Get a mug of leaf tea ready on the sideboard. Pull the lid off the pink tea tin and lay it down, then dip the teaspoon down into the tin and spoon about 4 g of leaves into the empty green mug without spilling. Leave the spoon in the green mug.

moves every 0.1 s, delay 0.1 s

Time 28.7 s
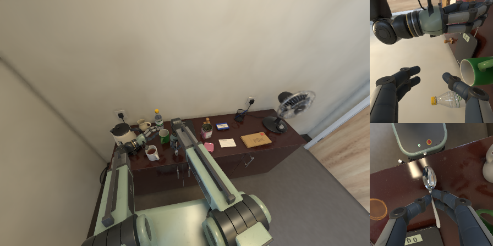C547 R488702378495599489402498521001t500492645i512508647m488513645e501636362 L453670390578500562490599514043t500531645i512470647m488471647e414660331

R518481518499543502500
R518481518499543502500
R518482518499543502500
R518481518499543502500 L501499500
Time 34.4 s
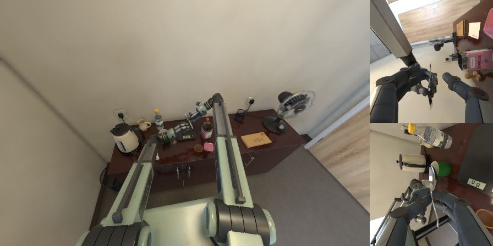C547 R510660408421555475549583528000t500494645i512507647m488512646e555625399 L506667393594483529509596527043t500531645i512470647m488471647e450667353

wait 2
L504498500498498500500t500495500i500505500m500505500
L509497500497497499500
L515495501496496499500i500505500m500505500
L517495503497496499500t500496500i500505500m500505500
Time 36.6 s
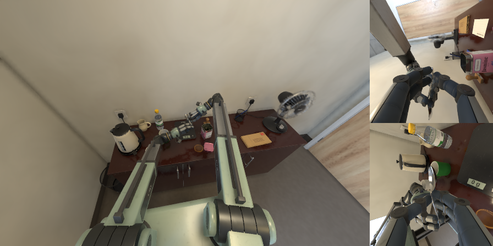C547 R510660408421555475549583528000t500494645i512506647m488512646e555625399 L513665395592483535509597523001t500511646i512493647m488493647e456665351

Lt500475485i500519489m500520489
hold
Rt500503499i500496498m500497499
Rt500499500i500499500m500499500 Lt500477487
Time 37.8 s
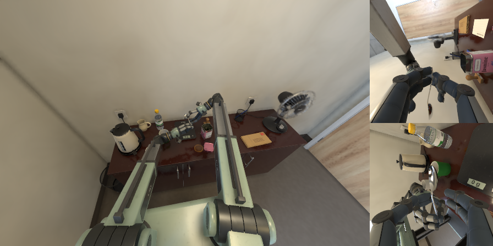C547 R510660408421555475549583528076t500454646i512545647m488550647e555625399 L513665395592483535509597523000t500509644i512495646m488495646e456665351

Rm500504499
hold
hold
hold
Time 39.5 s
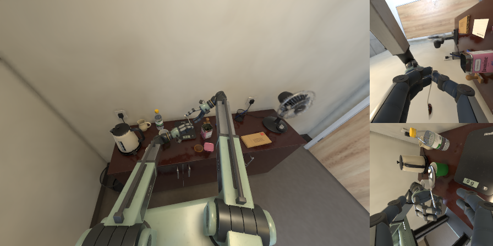C547 R517657410422558479551580530100t500441646i512558647m488558646e561620398 L513665395592483535509597523000t500509644i512495646m488495646e456665351

R530501500520508490500
R532507498524510488500
R533512497527511487500
R533517497528512486500
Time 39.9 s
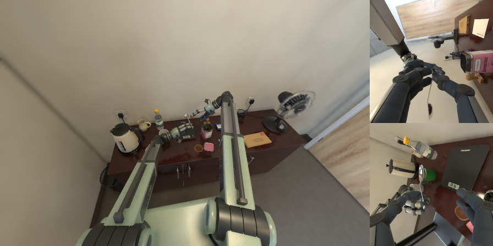C547 R527659410428570502564564542100t500441646i512558647m488558646e565616384 L513665395592483535509597523000t500509644i512495646m488495646e456665351

R533521497528512486500
R533525497528512486500 Li500518491m500520489
R533528497528512486500
R533531497528512486500
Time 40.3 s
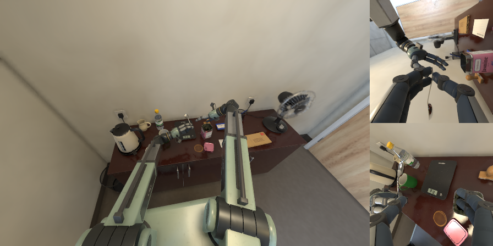C547 R538667410442574534578539549100t500441646i512558647m488558646e567620365 L513665395592483535509597523000t500509644i512494646m488495646e456665351

R532534498528512486500
R530535498526512487500
R527534498523511488500
R522529498519509490500
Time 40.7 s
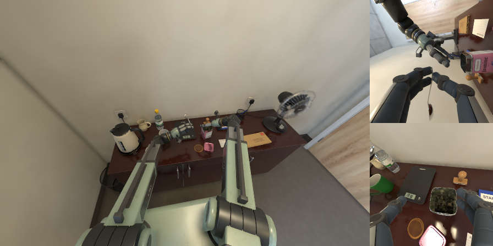C547 R549678410459568561588512546100t500441646i512558647m488558646e566632349 L513665395592483535509597523000t500509644i512494646m488495646e456665351

R516522498514506493500
R510514499509504495500
R505507499
hold
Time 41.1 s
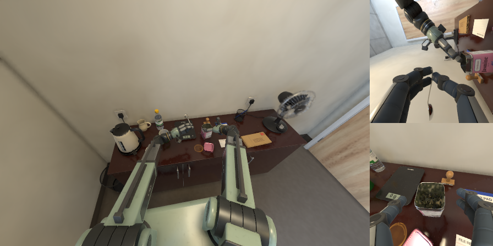C547 R553684410467562572591500541100t500441646i512558647m488558646e565640343 L513665395592483535509597523000t500509644i512494646m488495646e456665351

hold
R500500500
hold
R500501500t500506500i500496500m500494500
R498506500500502500500
R497513501500504500500i500496500m500494500
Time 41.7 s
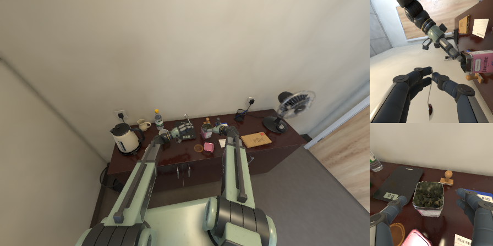C547 R553684410468562572591500541095t500444646i512556647m488556646e565640343 L513665395592483535509597523000t500509644i512494646m488495646e456665351

R495523503500506500500i500496500m500494500
R494530504500506500500i500496500m500494500
R495534505t500501500i500495500m500494500
R496533505t500503500i500495500m500494500
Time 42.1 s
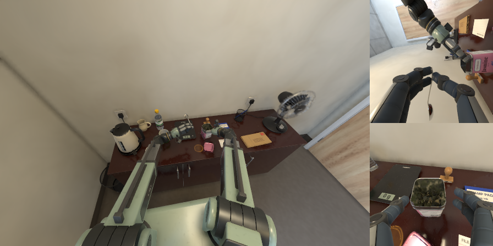C547 R552692411472561574593500536086t500447646i512551647m488549646e562647343 L513665395592483535509597523000t500509644i512494646m488495646e456665351

R498528505t500504500i500495500m500494500
R498522504t500504500i500495500m500495500
R498513502t500504500i500495500m500495500
R499506501t500504500i500495500m500495500
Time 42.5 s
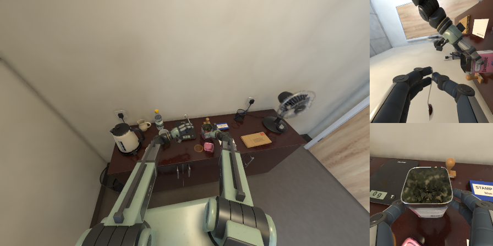C547 R551701412473561574594500535077t500450646i512546647m488543646e562654345 L513665395592483535509597523000t500509644i512494646m488495646e456665351

Rt500504500i500495500m500495500
Rt500499500i500495500m500495500
Ri500495500m500500501
Ri500495500
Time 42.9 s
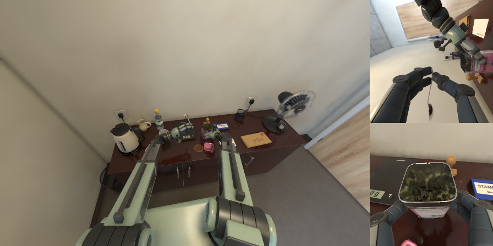C547 R551702413473561574594500535072t500451646i512540647m488539647e562655345 L513665395592483535509597523000t500509644i512494646m488495646e456665351

Rt500502500i500500499m500499500
Rt500513499i500493499m500491499
Rt500525497i500485498m500483497
Rt500531494i500478496m500477495
Rt500529495i500478496
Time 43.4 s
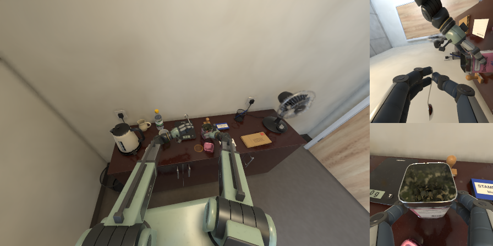C547 R551702413473562574594500535067t500455645i512539646m488539647e562655345 L513665395592483535509597523000t500509644i512494646m488495646e456665351

Rt500530495i500476496m500476495
R500496500
R499493500
R498487500
R497482500502499500500
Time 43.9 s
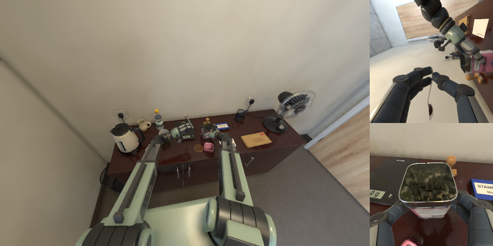C547 R551701413473562574594500535067t500455645i512539647m488538647e561653345 L513665395592483535509597523000t500509644i512494646m488495646e456665351

R493479501505496499500
R489479501509494498500
R484482502513490497500
R480485502516488497500 Lt500478488i500519490m500521488
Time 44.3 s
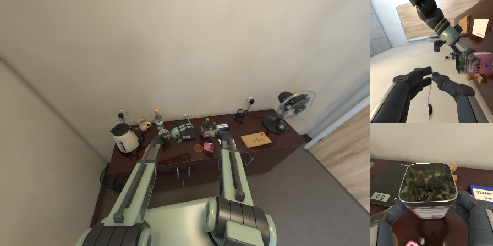C547 R549695413470558576592496539067t500455645i512539647m488538647e560651344 L513665395592483535509597523000t500509644i512494646m488495646e456665351

R477488503518487496500
R476489503519486496500
R476489503519486496500
R476489503519486496500
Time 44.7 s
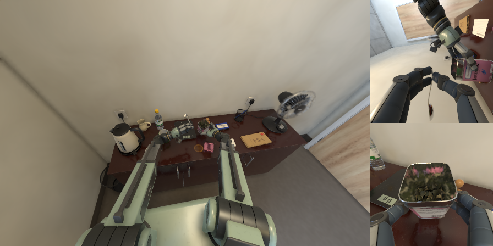C547 R541691414461544581585484550067t500455645i512539647m488538647e559655342 L513665395592483535509597523000t500509644i512494646m488495646e456665351

R476489503519486495500
R476489504519486495500 L500499499
R476489504520486495500 L500496498499500500500
R476489504520486496500 L500491496498501500500
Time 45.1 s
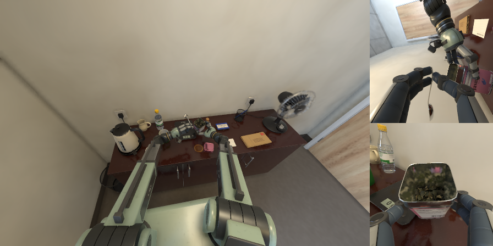C547 R533687416450529582575468557067t500455645i512539647m488538647e558659344 L513665395592483535509597523000t500509644i512494646m488495646e456665351

R476489504519486496500 L500483492496502499500
R476489504519486496500 L500476487493502499500
R476489504519486496500 L500471480490504498500
R476489504519486496500 L500471474487505498500
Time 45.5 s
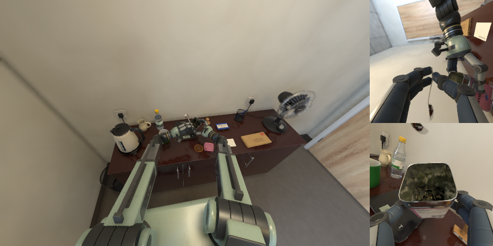C547 R525684417439515578564451560067t500455645i512539647m488538647e558664348 L513660392593484534510598518000t500509644i512494646m488495646e456659347

R476489504519486496500 L500476469484506498500
R476489504519486496500 L501485466482506497500
R476490504519485495500 L501498465481507497500
R476489504519486495500 L501510467482507497500
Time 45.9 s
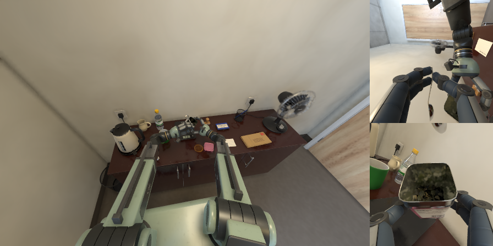C547 R517680418428503569552436557067t500455645i512539647m488538647e557667355 L513653382594488530513599499000t500509644i512494646m488495646e455652339

R478490505517487496500 L500519471484506498500
R480491504515489497500 L500523476487505498500
R485493503512491498500 L500520483491504499500
R489494502509493498500 L500516489
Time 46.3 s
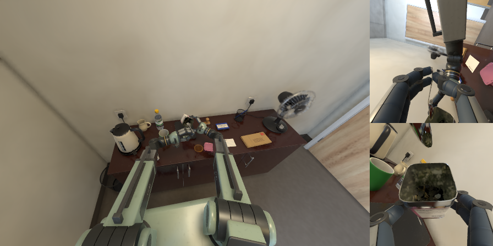C547 R510677420419495558540423550067t500455645i512539647m488538647e556669363 L513659373596491526515597481000t500509644i512494646m488495646e455655333

R494496501 L500509494497501500500
hold
hold
hold
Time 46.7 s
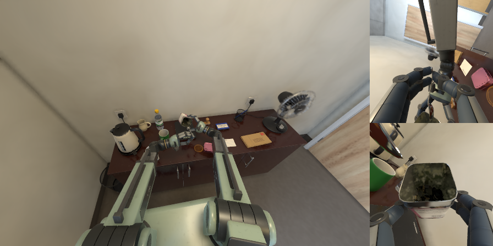C547 R508676420416493553537420547067t500455645i512539647m488538647e555669365 L513663370596491525515596477000t500509644i512494646m488495646e454657332

hold
hold
hold
hold
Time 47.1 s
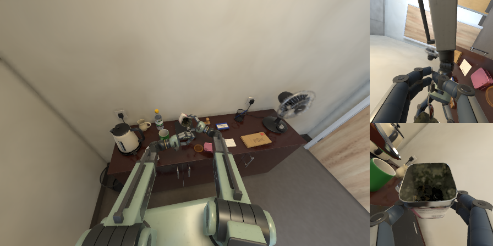C547 R508676420416493553537420547067t500455645i512539647m488538647e556669365 L513663370596492525515596477000t500509644i512494646m488495646e454657332

L499501505
L497503510
L494507520
L492510529499500499500
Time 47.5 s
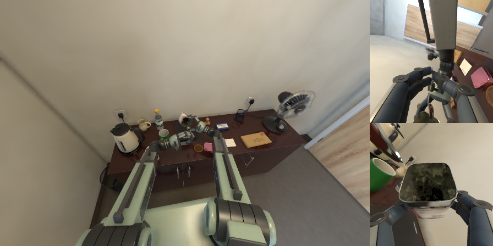C547 R508676420416493553537420547067t500455645i512539647m488538647e556669365 L513663372596491525515596477000t500509644i512494646m488495646e454658335

L490514537
L489517541
L489518540
L490518537
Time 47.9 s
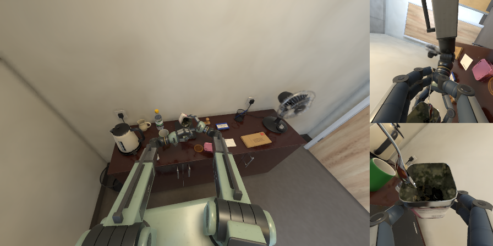C547 R508676420416493553537420547067t500455645i512539647m488538647e556669365 L510668384596491525515596476000t500509644i512494646m488495646e451664348

L492516532
L493513528
L494511523
L494509519
